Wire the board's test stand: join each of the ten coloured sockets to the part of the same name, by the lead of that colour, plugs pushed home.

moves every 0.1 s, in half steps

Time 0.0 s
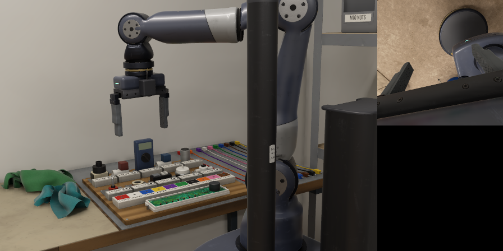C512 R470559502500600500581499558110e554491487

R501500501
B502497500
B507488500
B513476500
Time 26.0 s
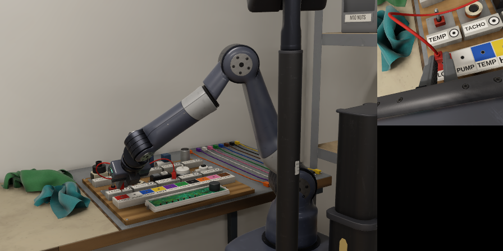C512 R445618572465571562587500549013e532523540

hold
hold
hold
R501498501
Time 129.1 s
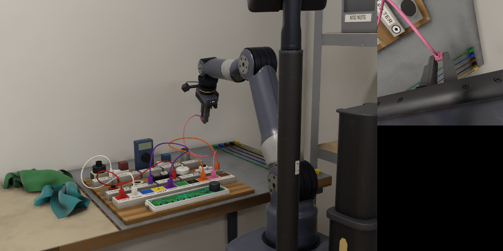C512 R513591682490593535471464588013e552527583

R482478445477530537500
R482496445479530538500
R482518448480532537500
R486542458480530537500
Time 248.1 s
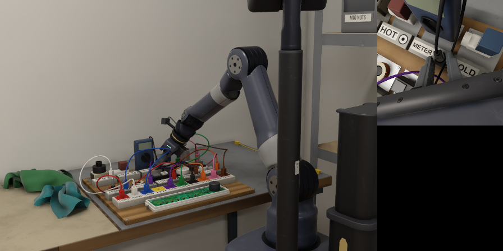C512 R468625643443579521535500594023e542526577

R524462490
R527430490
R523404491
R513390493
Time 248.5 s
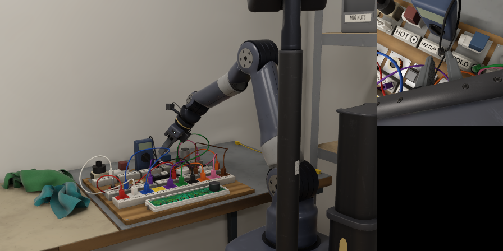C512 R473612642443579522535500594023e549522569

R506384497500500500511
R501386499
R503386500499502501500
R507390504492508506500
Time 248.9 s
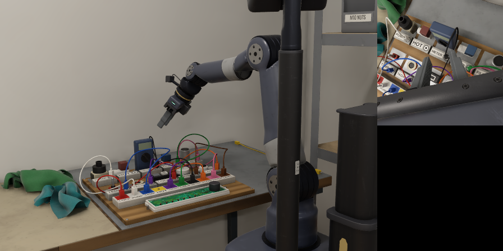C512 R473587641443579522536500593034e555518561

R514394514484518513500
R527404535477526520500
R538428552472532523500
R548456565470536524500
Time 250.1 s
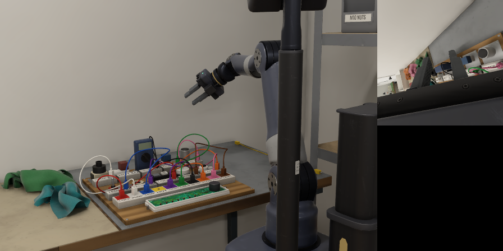C512 R500571678424558529564572524034e561523577

R538524552472534525500
R538526552472536525500
R538528552469536525500
R537528551469536525500
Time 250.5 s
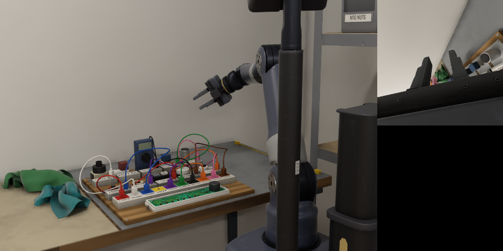C512 R507576688422551536554584495034e563526584

R538528552470536527500
R538526549472536525500
R538526549470536524500
R535526549470534524500
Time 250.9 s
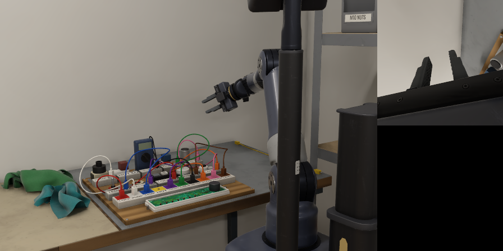C512 R516583700424546547528587460034e565529590

R537526551470534524500
R540528554470536524500
R540526551472536525500
R540526551472536525500
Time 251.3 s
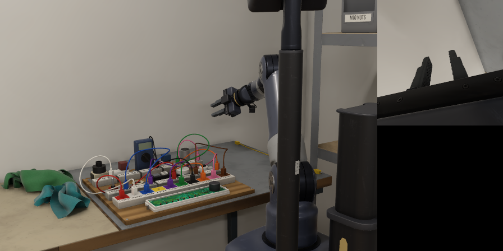C512 R525589712430543557498578438034e567534597

R538528552470536524500
R538528555470536524500
R541530555469536525500
R544530555470536527500
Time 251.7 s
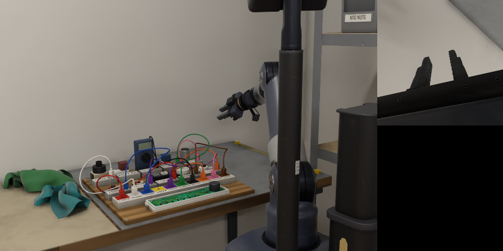C512 R532595722437545563471562427034e569540604

R544532558470536527500
R545534559470536524500
R547534561470536524500
R548538562469536525500
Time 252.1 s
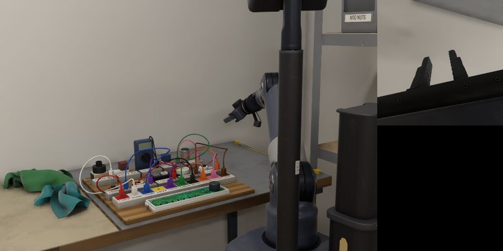C512 R543604737447549569438534429034e571550613

R550548564469536525500
R545556562470536524500
R542564557473534524500
R534568545479528518500
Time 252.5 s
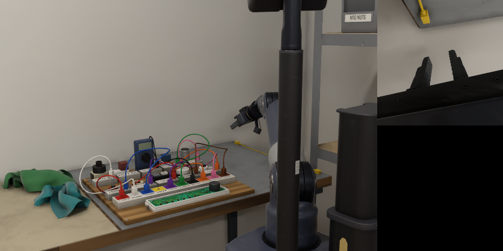C512 R552617750455556570418507442034e573568624

R525566531484520513500
R514548517493510507500
R507532507499504504500
R501512499
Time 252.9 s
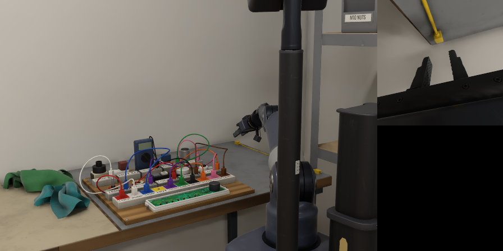C512 R555627754457557570415500448034e575580629

hold
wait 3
R499496499
R497496497
hold
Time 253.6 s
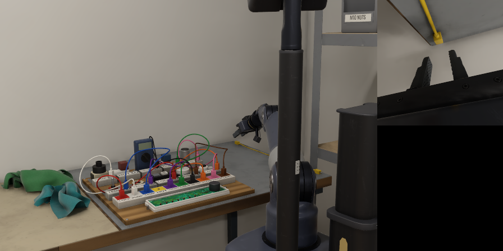C512 R555627754457557570415500448034e574580629

R500496497
hold
hold
R497510494500506500491
R494524494500510500500
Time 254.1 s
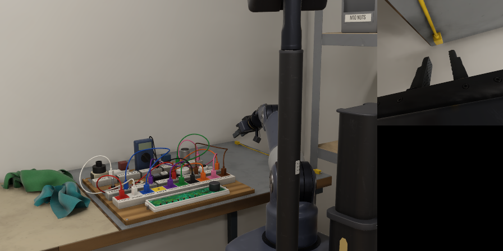C512 R555628753458557571414500449031e574579628

R494526494
R500524497
R500518497
R499514499
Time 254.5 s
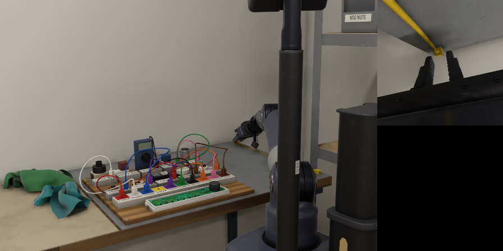C512 R554634753461557572412500452025e573579628

R499506499
R501502499
hold
hold
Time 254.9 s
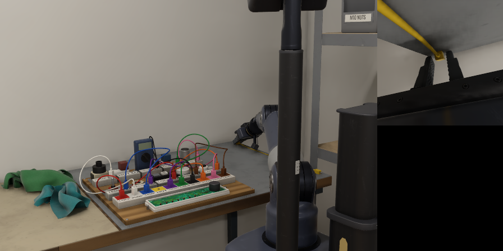C512 R554635753460557572412500452025e573579629

R500496497500500500475
hold
hold
hold
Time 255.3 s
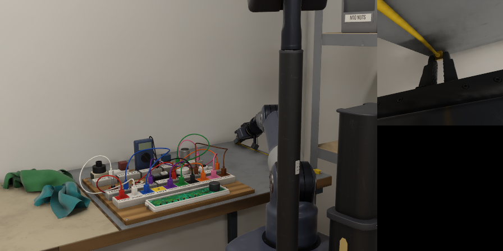C512 R554635753461557572412500452013e573579629

hold
hold
R500478497
R499452496501498499500
R497420492504492493500
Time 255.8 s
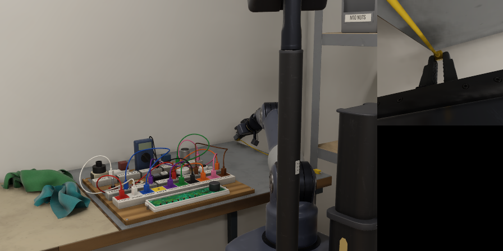C512 R554628753460557572413501451013e573577628

R494404483510486487500
R483410463513480484500
R472428441513476482500
R463448427514476480500
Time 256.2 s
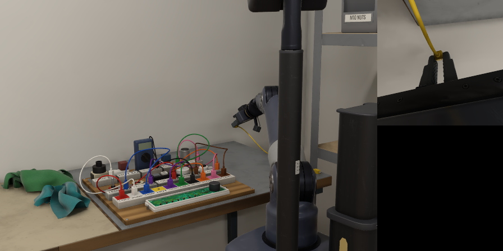C512 R550613746457556571421514441013e572562621

R460456418516474479500
R456464408518470476500
R455468404518466473500
R450470400521464470500
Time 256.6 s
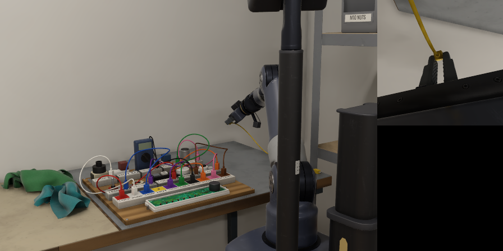C512 R540604725451555568443539428013e569543607

R450470400521464470500
R453470400523462469500
R455472404523462469500
R455474407521462470500
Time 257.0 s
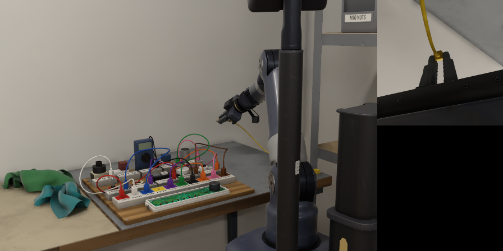C512 R530597704446556563475561425013e566530591

R456474408521462470500
R456472408523460469500
R457474410523460469500
R459476411521462467500
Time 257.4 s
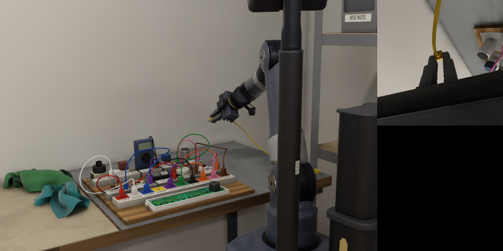C512 R520592685442559556511574434013e565522577

R459474411523462469500
R460474412523462469500
R460476412521462470500
R460474412523462469500
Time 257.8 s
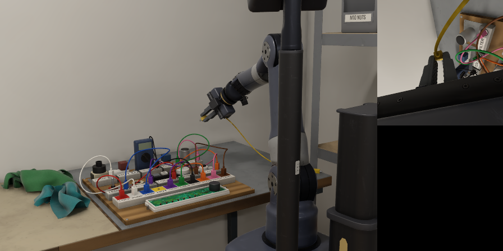C512 R511586666441563550545577455013e564517561

R460474415521462470500
R460474415521462470500
R460476412521462470500
R459474411523462469500
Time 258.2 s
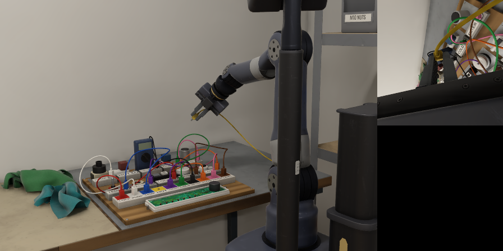C512 R502581647443569544571569485013e567515547

R460474412523464469500
R459476408521464470500
R459478408521464470500
R457482407521462470500
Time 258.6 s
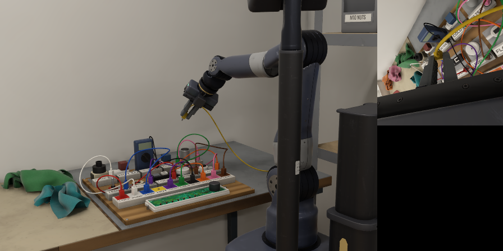C512 R493576627448574542585550517013e572515536

R455486404521462470500
R455494401521464470500
R453500400520464472500
R453512400518466473500
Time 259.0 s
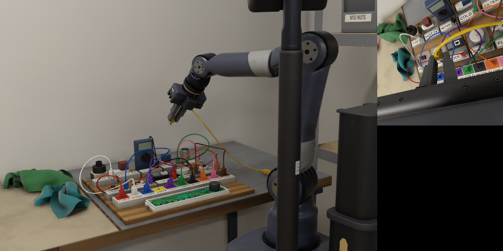C512 R483575606453579540585526546013e579516534

R453526405517468475500
R459548417516470476500
R465570425516472476500
R474590449513478482500
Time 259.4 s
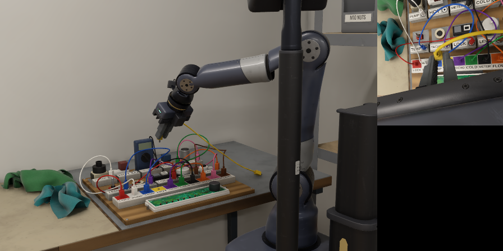C512 R474586588459581541575504566013e578516538

R484602467508484489500
R493604484503492494500
R499596496
R500584500
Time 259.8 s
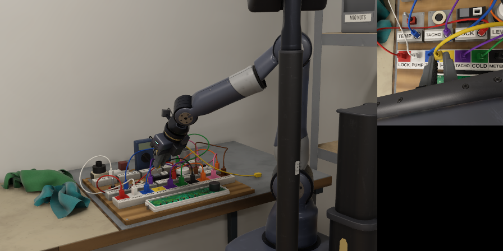C512 R472606585460582541572500570013e567515542

R500570503
R501554507
R503536511
R503520511
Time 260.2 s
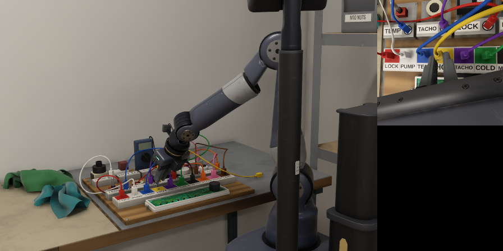C512 R473619586460582541572500570013e559516544

R501508510
hold
hold
R501498501
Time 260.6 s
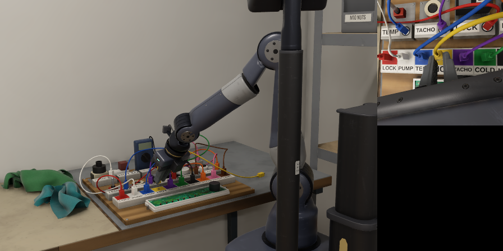C512 R473620587460582541572500569013e558516545

hold
hold
hold
R503508500
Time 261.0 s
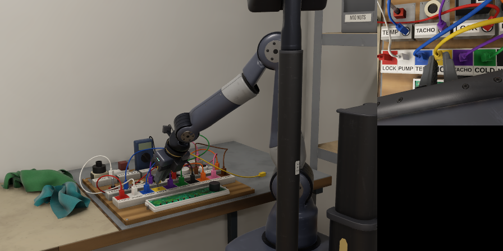C512 R473620587460582541572500569013e558516545

R503516500
R501516501
R501514501
R501514501
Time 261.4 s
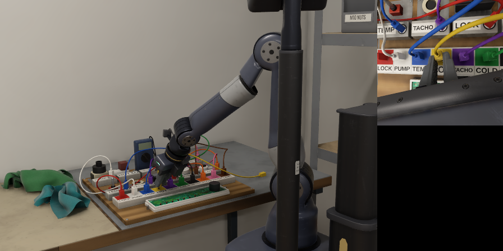C512 R473623587460582541572500570013e556516545

R500514500
R500512500
R500510500
hold
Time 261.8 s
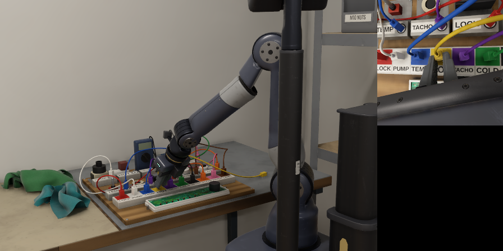C512 R473624587460582541572500569013e555516546

hold
R500514500
R500520500
R500522500
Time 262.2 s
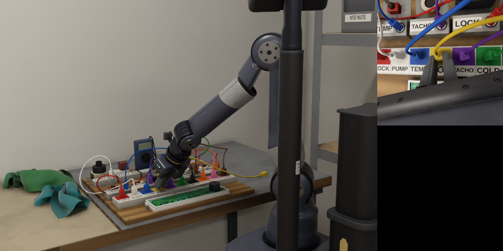C512 R473625587460582542572500569013e554516546

R500520500
R500520500
hold
hold
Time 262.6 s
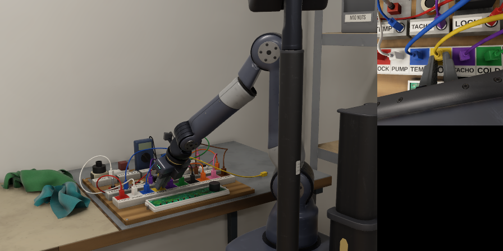C512 R473625587459581542572500569013e554516546

R500510500
R500500500497498497510
hold
R501498501
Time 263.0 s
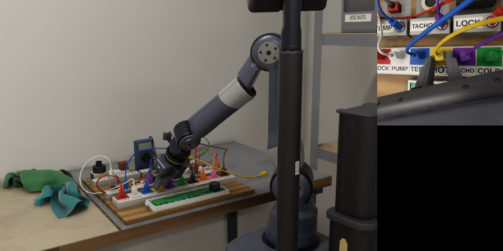C512 R473625587460582541572500570023e554517546

hold
hold
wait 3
R503500503
hold
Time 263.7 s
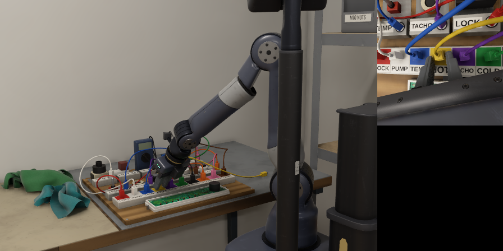C512 R473625588460582541571500570023e554516546

hold
hold
R508484492
R517466486501500499500
R520438483500496494500
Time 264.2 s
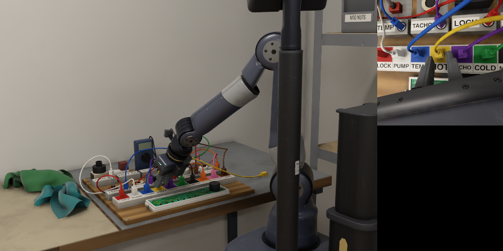C512 R474622586460582541571500570023e558516544

R517416486499492487500
R518404496499488479500
R525404508497482472511
R547418527496478467500
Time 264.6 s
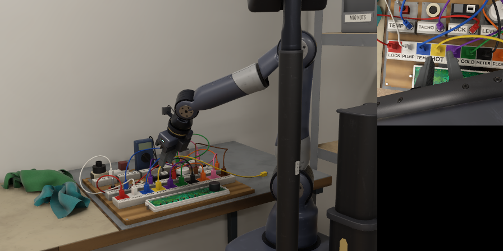C512 R479602585469587537564490576029e571515541

R569440541496476465500
R585462551499476462500
R592476555499474459500
R593486556499474459500
